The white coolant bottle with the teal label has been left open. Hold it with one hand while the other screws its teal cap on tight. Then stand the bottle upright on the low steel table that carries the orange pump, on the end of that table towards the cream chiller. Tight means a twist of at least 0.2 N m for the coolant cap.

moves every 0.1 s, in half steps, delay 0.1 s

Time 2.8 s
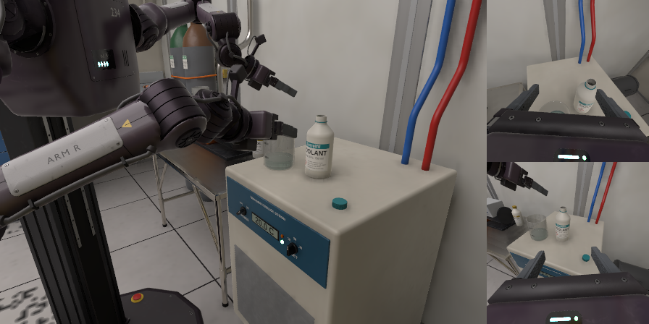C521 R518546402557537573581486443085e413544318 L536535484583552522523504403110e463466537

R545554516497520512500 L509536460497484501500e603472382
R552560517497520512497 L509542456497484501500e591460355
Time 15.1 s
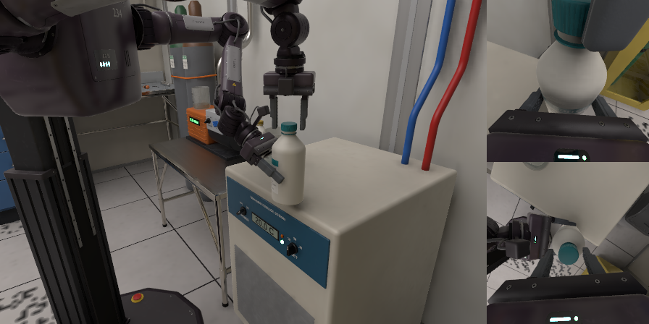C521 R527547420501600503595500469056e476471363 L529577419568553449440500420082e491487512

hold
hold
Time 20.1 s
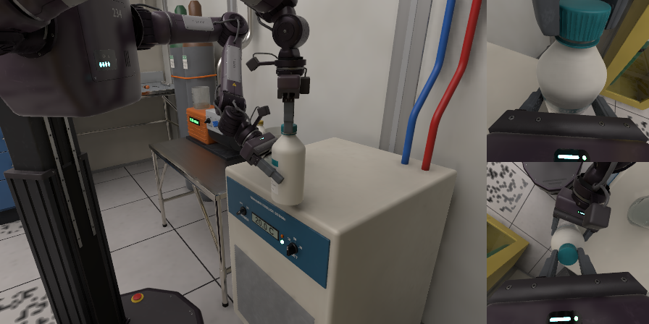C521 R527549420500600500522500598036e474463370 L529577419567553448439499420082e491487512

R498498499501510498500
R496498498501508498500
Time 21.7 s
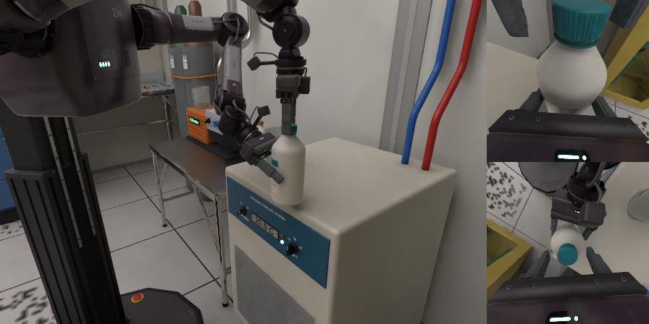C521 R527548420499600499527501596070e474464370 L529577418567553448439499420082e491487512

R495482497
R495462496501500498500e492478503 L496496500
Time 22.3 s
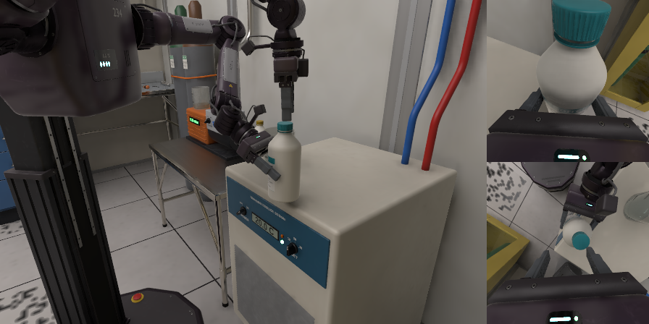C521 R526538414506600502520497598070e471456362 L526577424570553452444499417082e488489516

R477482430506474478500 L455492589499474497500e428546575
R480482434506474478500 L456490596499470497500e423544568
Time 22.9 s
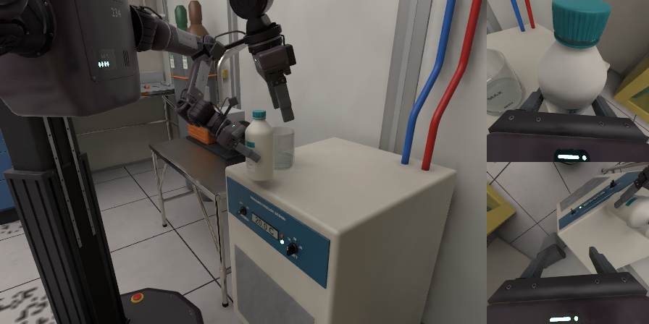C521 R520532394529595512488492599081e459451329 L512575456582553479475499403082e465502537

R494490480493472481500 L469494587500464500500e462528511
R497492488492472483500 L472496580500464500500e469528505
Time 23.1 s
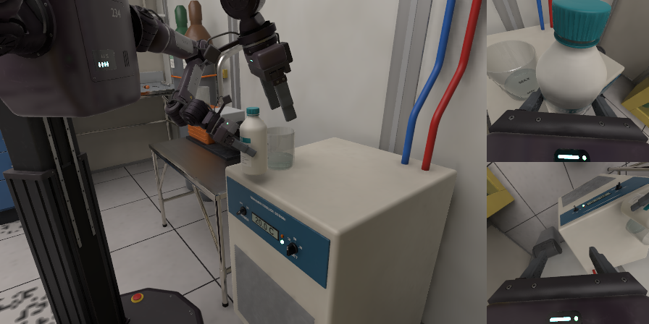C521 R520531392534593513476495597081e455451324 L508575466584553490489499401082e459505539

R498494490492476488500 L479498561499472497500e461528508
R497496492493484490500 L487498542499480497500e451526511
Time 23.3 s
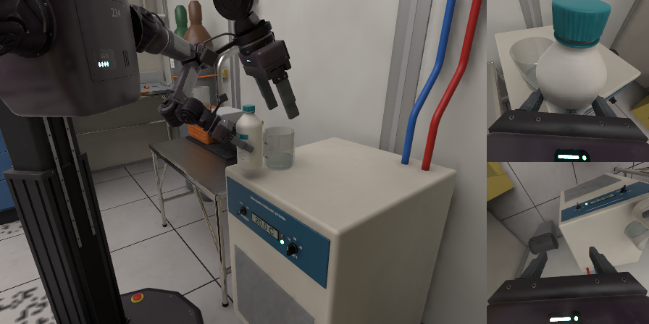C521 R520531391538591514466500594081e453451321 L506575475585553501502499400082e455508540

R496496494495488491500 L490496535498482499500e447522511
R497496497494488493500 L489494533498484499500e447516511
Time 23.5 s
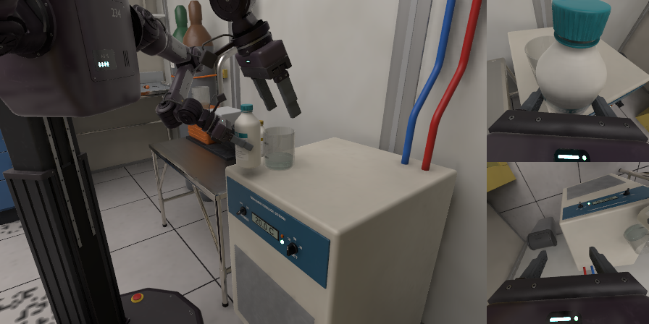C521 R520531390540590514461503592081e451450320 L505575480584553507509499400082e449511542

R498496495494486493503 L490494537501484498500e447514509
R496496494493484490500 L490496550501480498500e446508508
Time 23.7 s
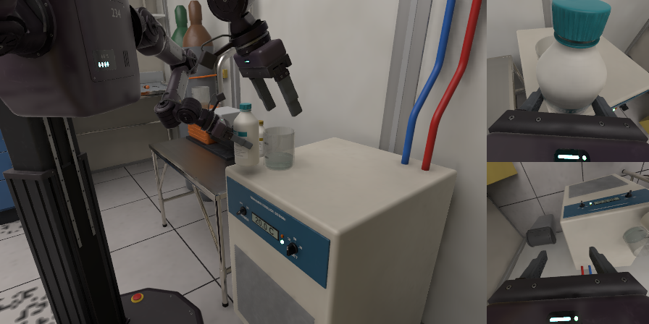C521 R520530390542590514456506590081e451450320 L504575484584553512515499401082e443512543

R497494492492482490500 L490496559501476498500e446506508
R497494492491480487500 L490494566501474498500e452500509
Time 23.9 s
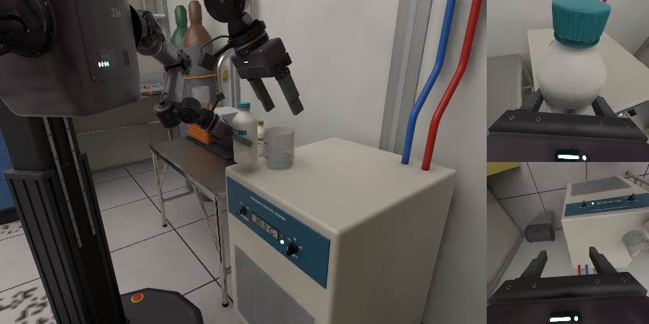C521 R520530389545588515451511586084e450450319 L503575490582553519523499403082e437513544

R497494492489478486500 L492494584501470498500e460484510
R498492490488476483500 L493494600501466498500e474468514
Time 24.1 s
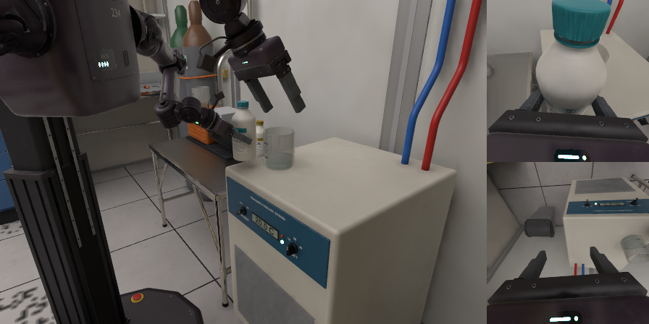C521 R520529388548587515444517581084e448450318 L502575498580553528533499406082e432513545

R498492490486474483500 L496498608501466498500e493452515
R496494489483476484500 L501500604501468498500e519438515
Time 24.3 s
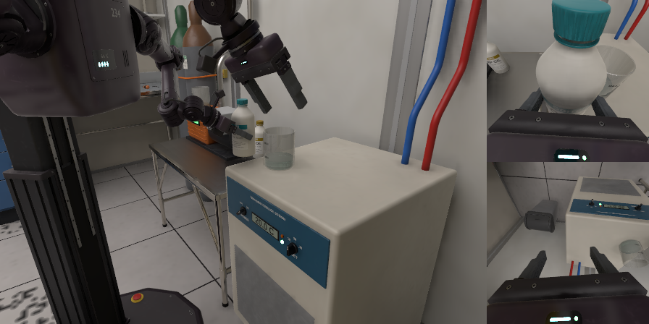C521 R520529388552584516438524575084e447449316 L501575510576553538545499411082e429509547

R497494492484480486500 L501502589501474498500e548428511
R497496492488482488500 L502506572500480500500e580414499
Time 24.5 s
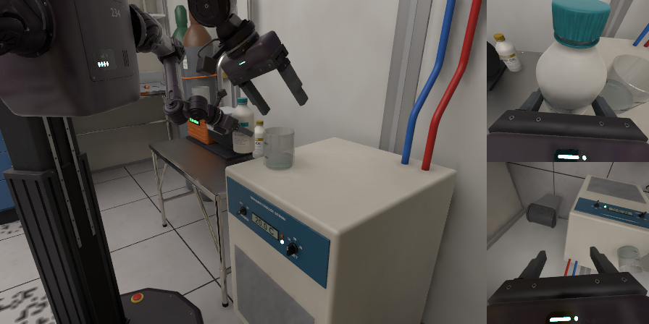C521 R520528387556582515433533567084e445449315 L501576521571553546555499416082e431502548

R497494492490484489503 L504508563500482500500
R497494492489484491500 L505508566501482498500
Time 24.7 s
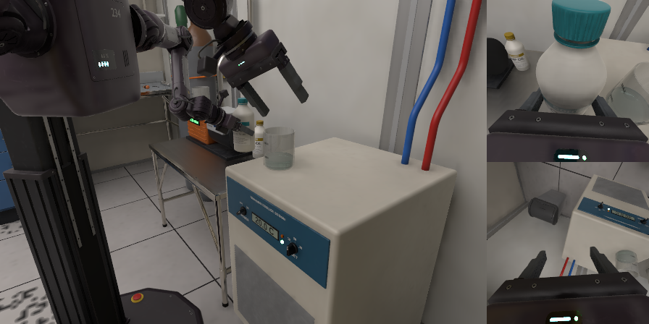C521 R520528386558580515431539561084e444449314 L502578529568554551561499420082e439492549

R497494492487484490500 L501510569501484498500
R494494493486484487500 L500510572501484498500
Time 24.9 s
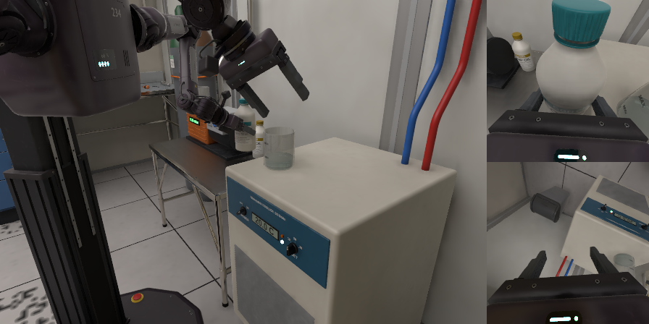C521 R520527386560578515429544554084e443449314 L503579536565553555565499424082e448482547

R494492493484482486500 L497518582500482500500
R496492489481480485500 L499528592500480500500
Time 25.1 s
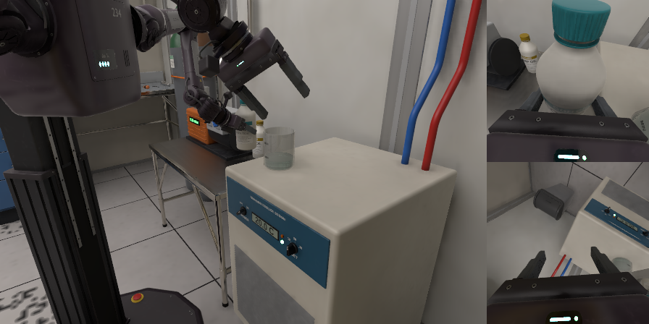C521 R520527385563576515428551547087e442448313 L503581545561553559570499428082e449475546

R496492489479480484500 L502538596500482500500
R498492490477480483500 L503546589500484500500
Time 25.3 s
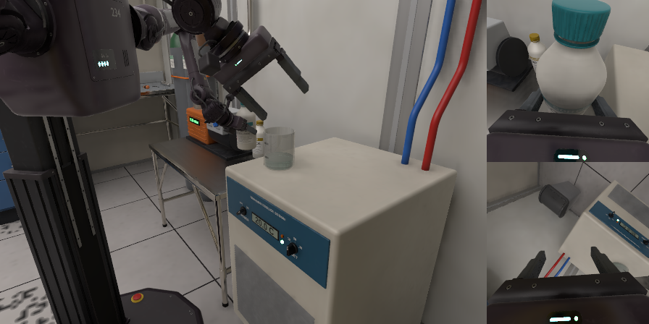C521 R520526384567573514428559537087e441448312 L504585556557553563575499434082e446474547

R499494488477478483500 L503556579500484500500
R497492488476480485503 L502568567500486500500
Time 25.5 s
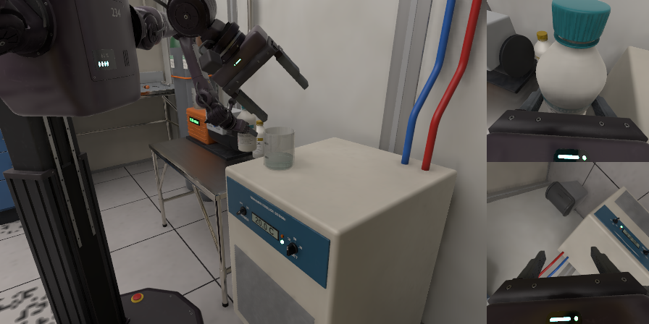C521 R520525383570570513429566525087e440448312 L504592566553553567579499439082e444478548

R494492489476482485500e492490503 L501580551501490498500
R496492489476482485500 L499588535501494498500
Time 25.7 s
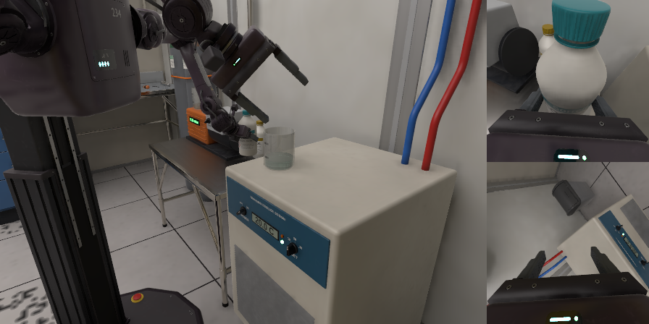C521 R520524382573567512432572514087e439448311 L505600574549553569582499443082e443486548

R498492490476482485500 L498584519500496500500
R498492490479486488500 L499570506
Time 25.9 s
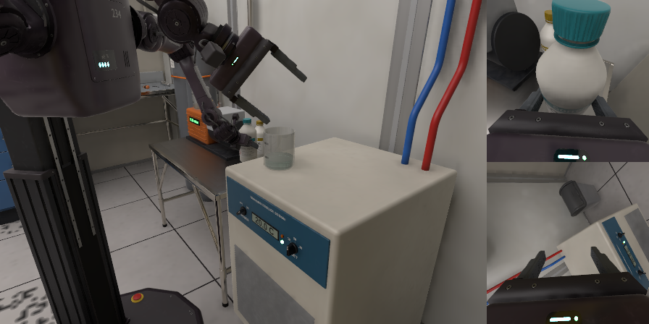C521 R520524381576564511436577502090e438447311 L505611577548553570583499444082e440498548

R495496491484490491500 L499548497
R496498494490494493500 L498528495501500498500
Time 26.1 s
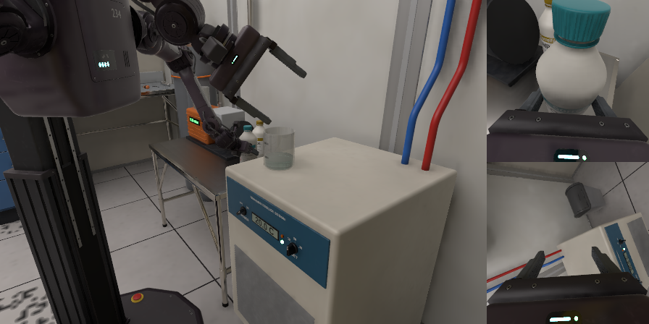C521 R520523381578561510439579493090e437447311 L505619578547553570583499445082e439507546

L495512496
hold
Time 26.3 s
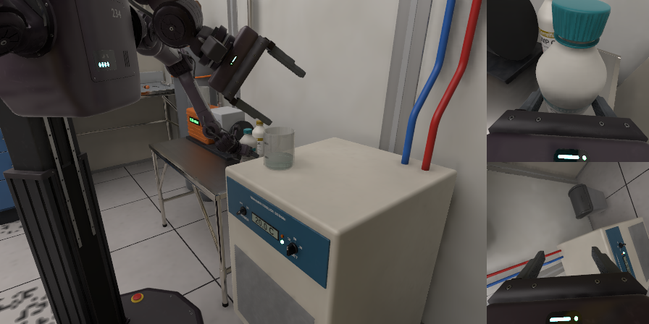C521 R520523380579560510441580489090e437447311 L505622578547553570583499445082e438512545

R496498498500500500500 L498494499
hold
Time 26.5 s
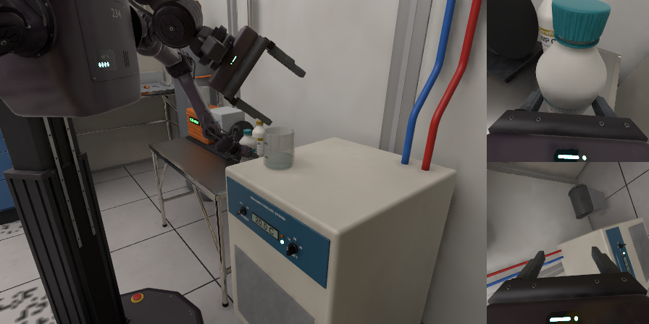C521 R520523380579560510441580489090e437447311 L505622578547553570583499445082e438513544

hold
hold
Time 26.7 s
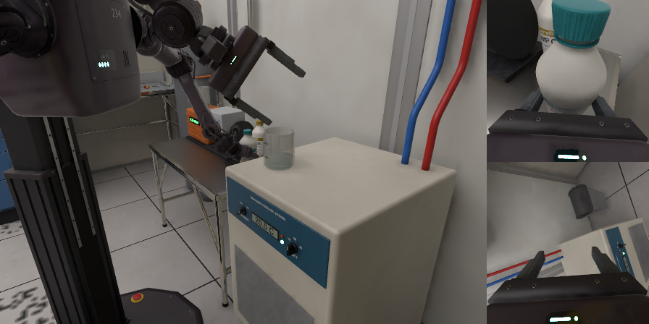C521 R520523380579560510441580489090e437447311 L505622578547553570583499445082e438513544

hold
R499498497 L499492497
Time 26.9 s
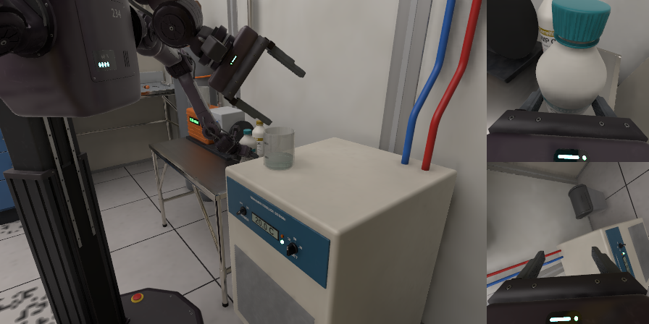C521 R520523380579560510441580489090e437447311 L505622578547553570583499445082e438513544

hold
hold
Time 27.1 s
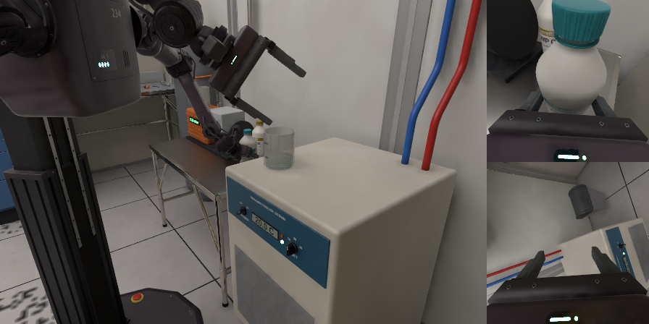C521 R520523380579560510441580489090e437447311 L505621578547553570583499445082e438512544

hold
L496498498
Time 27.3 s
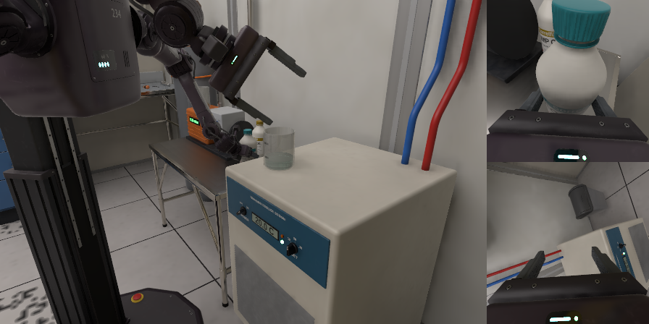C521 R520523380579560510441580489090e437447311 L505621578547553570583499445082e438512544

L496502498
L499506497
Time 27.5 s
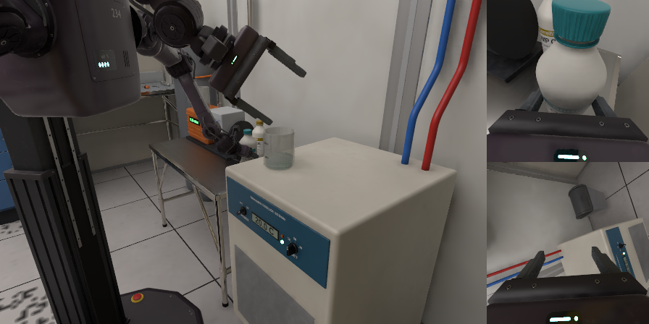C521 R520523380579560510441580489090e437447311 L505622578547553570583499445082e438513544

L499506497
L497506497
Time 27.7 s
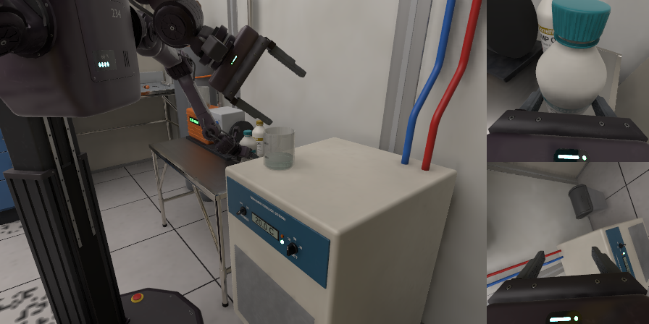C521 R520523380579560510441580489090e437447311 L505623578547553570583499445082e438514544

L496506498
L498496499
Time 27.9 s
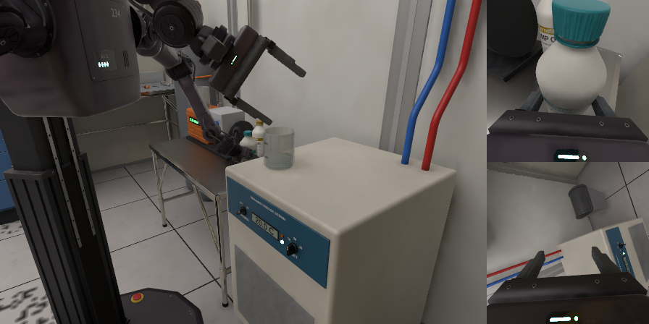C521 R520523380579560510441580489090e437447311 L505623578547553571583499445082e438515543

L496496498
hold
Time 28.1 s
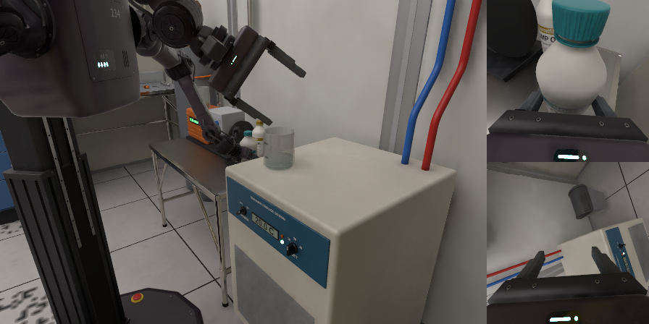C521 R520523380579560510441580489090e437447311 L505623578547553571583499445082e438515543

hold
hold
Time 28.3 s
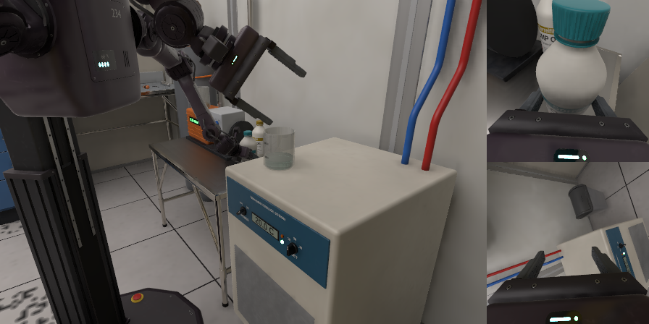C521 R520523380579560510441580489090e437447311 L505623578547553570583499445082e438514544

hold
L498498499500500500528
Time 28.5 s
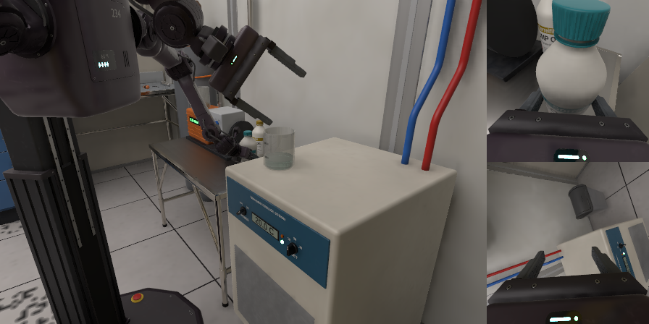C521 R520523380579560510441580489090e437447311 L505623578547553570583499445082e438515543

hold
hold
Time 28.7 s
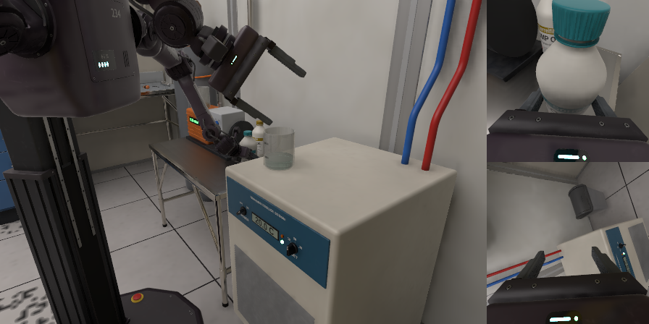C521 R520523380579560510441580489090e437447311 L505623578547553570583499445082e438515543

hold
hold
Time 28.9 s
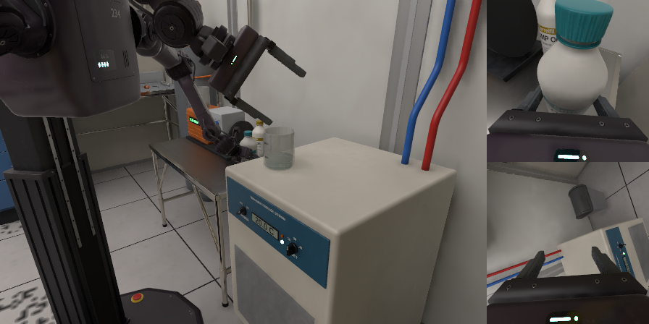C521 R520523380579560510441580489090e437447311 L505623578547553570583499445096e438515543

hold
L495496496
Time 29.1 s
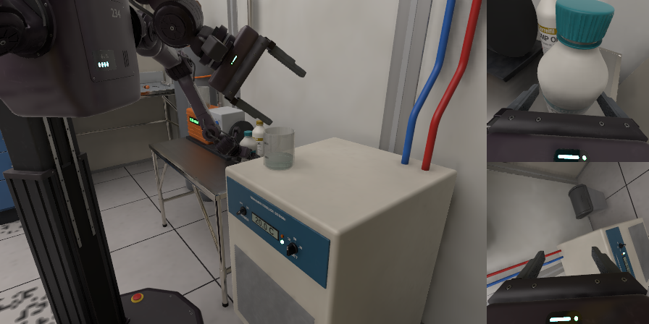C521 R520523380579560510441580489090e437447311 L505623578547553570583499445110e438515543

L488486483
L477474469
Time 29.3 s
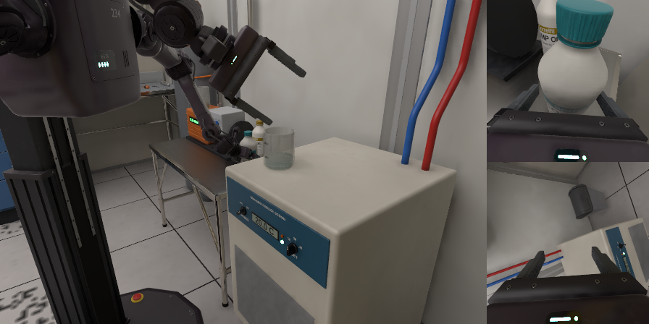C521 R520523380579560510441580489090e437447311 L505623577547553570583499445110e438514544

L467460452
L459448437
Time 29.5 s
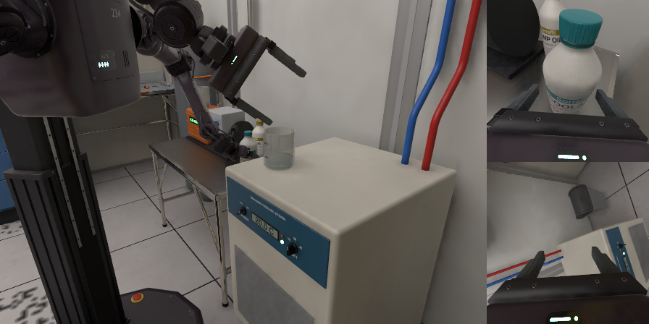C521 R520523380579560510441580489090e437447311 L502620573547553570583499445110e438511545

L455438431
L456430433
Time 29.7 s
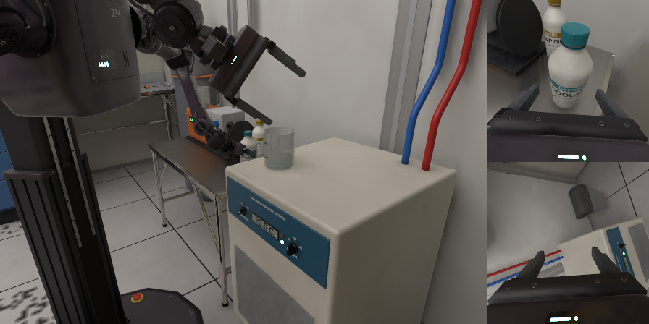C521 R520523380579560510441580489090e437447311 L497614565547553570583499445110e438506547

L462428443
L467434452
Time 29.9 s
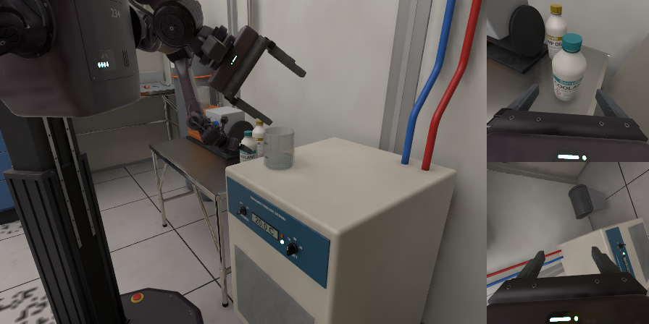C521 R520523380579560510441580489090e437447311 L493606558547553570583499445110e439499548

L476448465
L483464479
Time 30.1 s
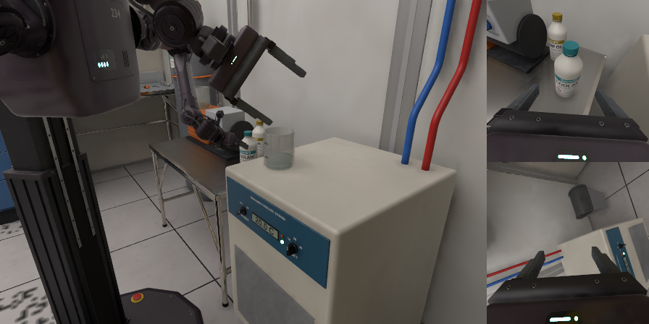C521 R520523380579560510441580489090e437447311 L489599553547554570583499445110e440494548

L492482490
L497494497
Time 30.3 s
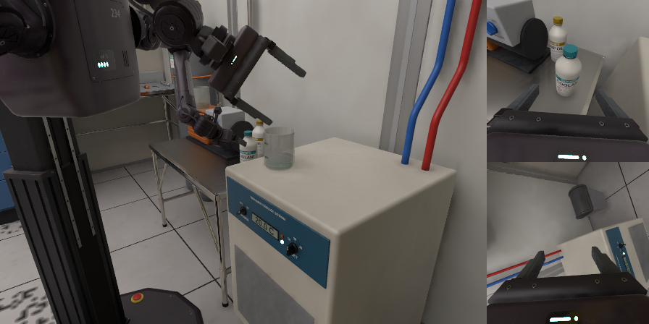C521 R520523380579560510441580489090e437447311 L488596552547553570583499445110e440492549

hold
hold
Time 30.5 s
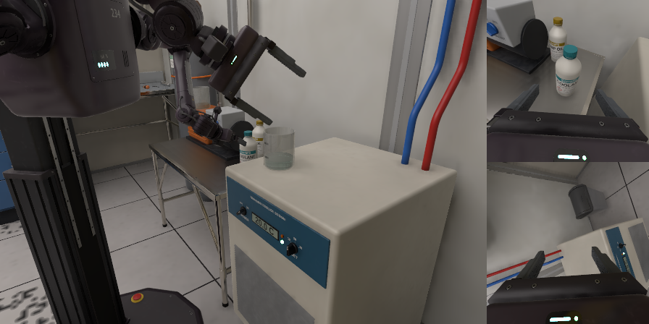C521 R520523380579560510441580489090e437447311 L488596552547553570583499445110e440493549

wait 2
L499500497
hold
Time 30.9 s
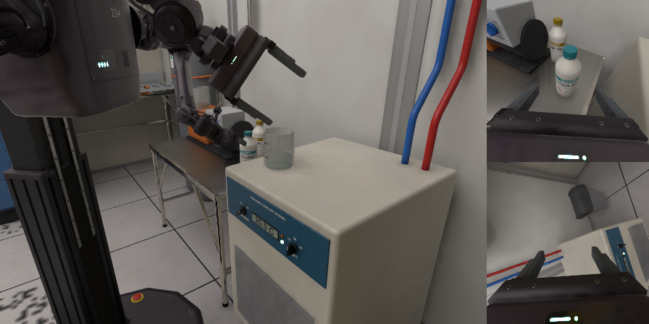C521 R520523380579560510441580489090e437447311 L488596552547553570583499445110e440493548

hold
hold
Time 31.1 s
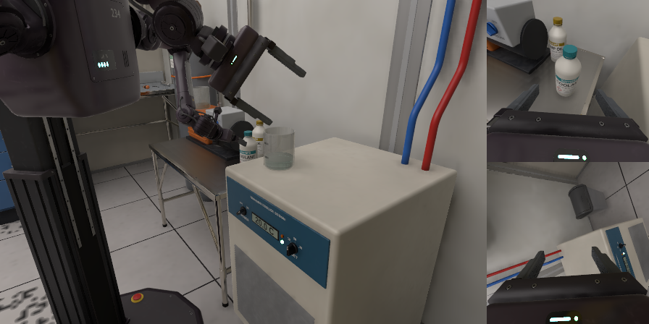C521 R520523380579560510441580489090e437447311 L488596552547553570583499445110e440493548

hold
hold
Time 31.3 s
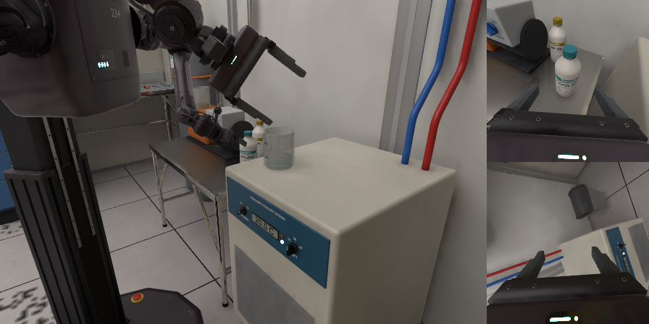C521 R520523380579560510441580489090e437447311 L488596552547553570583499445110e440493548

hold
hold
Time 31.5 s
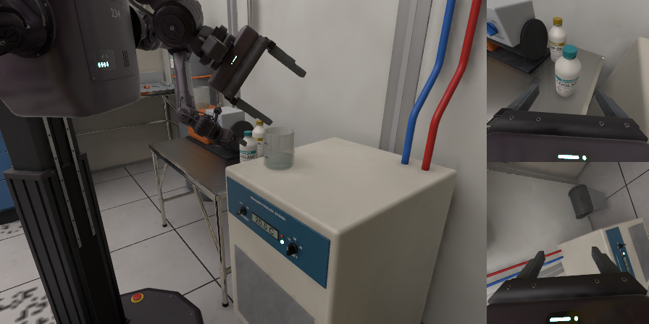C521 R520523380579560510441580489090e437447311 L488596552547553570583499445110e440493548

hold
hold
